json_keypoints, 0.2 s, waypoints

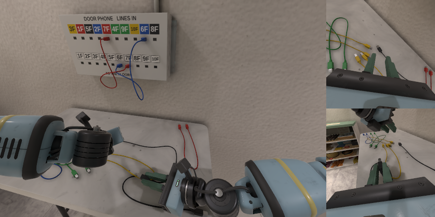R 484 58 808, 38 88 -29, 92 -35 16, 12. L 612 219 853, 77 25 -58, 42 -89 18, 28. Base. Head 2 31. Camera 241 3 1205, 86 3 -51, 3 -100 0
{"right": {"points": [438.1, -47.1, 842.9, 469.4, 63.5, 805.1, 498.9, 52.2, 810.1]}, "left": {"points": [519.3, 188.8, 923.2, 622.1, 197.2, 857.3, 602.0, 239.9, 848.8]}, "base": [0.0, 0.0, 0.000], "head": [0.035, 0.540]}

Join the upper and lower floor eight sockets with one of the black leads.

{"right": {"points": [438.4, -46.9, 842.8, 475.2, 61.6, 805.9, 493.6, 54.6, 809.0]}, "left": {"points": [519.8, 189.1, 922.9, 622.5, 197.4, 856.9, 602.3, 240.1, 848.4]}, "base": [-1.7, -14.9, 0.013]}
